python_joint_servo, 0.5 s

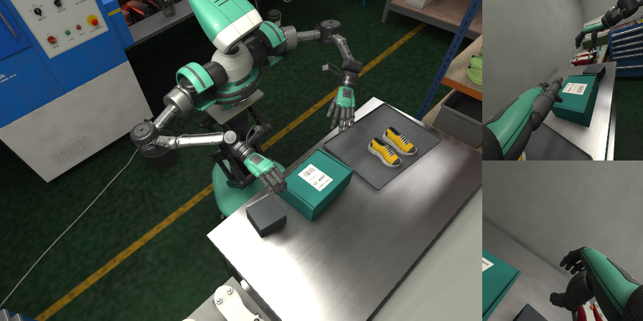R joints 87 78 -79 123 33 -49 65, 565 -270 1133, 54 2 -84, 84 3 55, 57, tips 15 11 125, 21 83 126, 4 83 125, -13 80 122, -28 86 110. L joints 84 66 -73 108 111 -49 -7, 487 129 1100, -4 -37 -93, -68 69 -25, 6, tips 55 -104 74, 18 -97 127, 4 -153 102, -18 -144 98, -40 -123 85. Torso joints 298. Base. Camera 989 -685 2065, -50 34 -79, 66 75 -10
right.servo_j([1.516, 1.365, -1.375, 2.149, 0.567, -0.849, 1.133])
right.gripper.move(0.057)
right.move_thumb(0.015, 0.011, 0.125)
right.move_index(0.021, 0.083, 0.126)
right.move_middle(0.004, 0.083, 0.125)
right.move_ring(-0.013, 0.080, 0.122)
right.move_little(-0.028, 0.086, 0.110)
left.servo_j([1.462, 1.153, -1.271, 1.893, 1.934, -0.857, -0.125])
left.gripper.move(0.006)
left.move_thumb(0.055, -0.104, 0.074)
left.move_index(0.018, -0.097, 0.127)
left.move_middle(0.004, -0.153, 0.102)
left.move_ring(-0.018, -0.144, 0.098)
left.move_little(-0.040, -0.123, 0.085)
torso.move(0.298)
base.move(0.000, 0.000, 0.000)

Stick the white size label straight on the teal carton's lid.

right.servo_j([1.545, 1.421, -1.344, 2.124, 0.686, -0.809, 1.025])
right.gripper.move(0.080)
right.move_thumb(0.015, -0.001, 0.125)
right.move_index(0.021, 0.093, 0.126)
right.move_middle(0.004, 0.094, 0.125)
right.move_ring(-0.013, 0.094, 0.122)
right.move_little(-0.028, 0.094, 0.107)
left.servo_j([1.472, 1.201, -1.226, 1.874, 2.002, -0.926, -0.178])
left.move_index(0.019, -0.097, 0.126)
left.move_middle(0.004, -0.153, 0.101)
left.move_ring(-0.018, -0.144, 0.097)
left.move_little(-0.040, -0.122, 0.085)
